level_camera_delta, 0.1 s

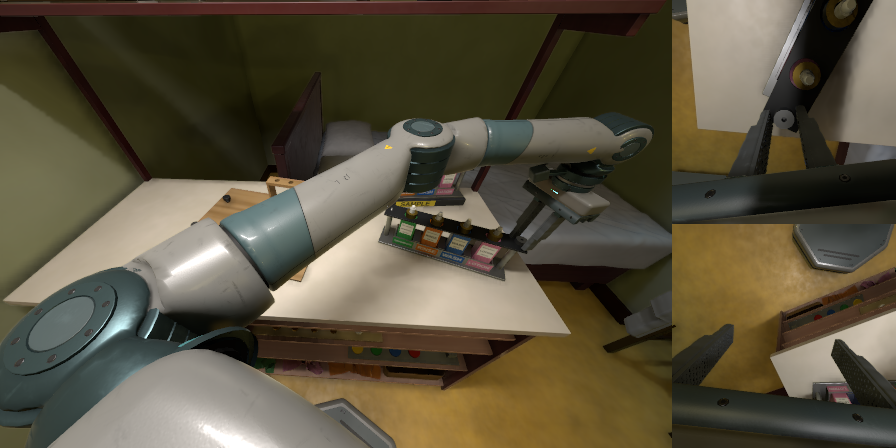R 447 296 78, 0 100 0, -83 0 56, 128. L 470 425 379, 0 100 0, -19 0 98, 31. Base. Head 34 44. Camera 554, 0 70 72, 100 0 0

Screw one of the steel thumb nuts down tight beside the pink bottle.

R500500500500500500500 L500500500500501500504 B500500500
